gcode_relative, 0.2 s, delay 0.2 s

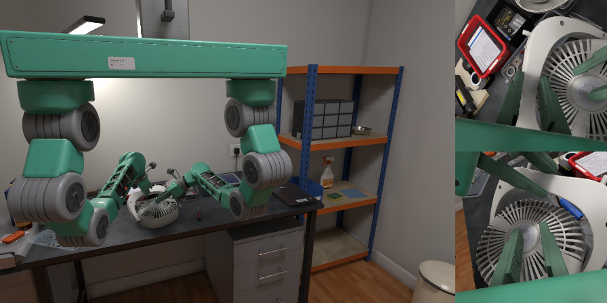R 443 10 87, 30 79 -54, 93 -36 -1, 26. L 499 49 112, 58 -20 -79, -79 -39 -48, 23. Base. Camera -688 100 623, 90 -35 -27, -36 -93 0

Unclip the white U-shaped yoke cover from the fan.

T2 G91 G1 X-0.3 Y0.1 Z0.6 A0.0 B0.0 C0.0 S9.8
